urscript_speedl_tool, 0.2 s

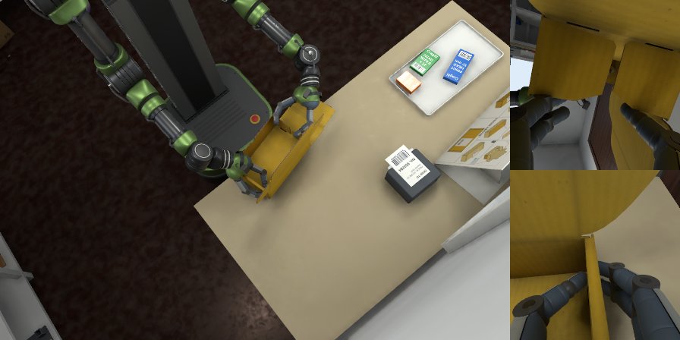R -191 1479 413, 56 59 -58, -66 -10 -74, 5, tips 0 -16 144, 12 7 147, -12 6 146. L -99 1432 614, -58 14 -81, 82 12 -56, 60, tips 0 40 147, 12 -38 147, -12 -37 146. Base. Camera 2334, -13 94 31, 99 14 0

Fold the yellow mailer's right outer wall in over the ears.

speedl(in_tool([0.000, 0.000, 0.005, 0.00, 0.00, 0.00]), a=5) # right
rq_move(255) # right
set_thumb([0.000, 0.041, -0.025]) # right
set_index([0.000, -0.030, -0.020]) # right
set_middle([0.000, -0.025, -0.020]) # right
speedl(in_tool([-0.077, -0.006, -0.027, 0.00, 0.00, 0.00]), a=5) # left
rq_move(132) # left
set_thumb([0.000, 0.027, 0.009]) # left
set_index([0.000, -0.012, 0.004]) # left
set_middle([0.000, 0.000, 0.000]) # left
set_base([0.000, 0.000, 0.00])
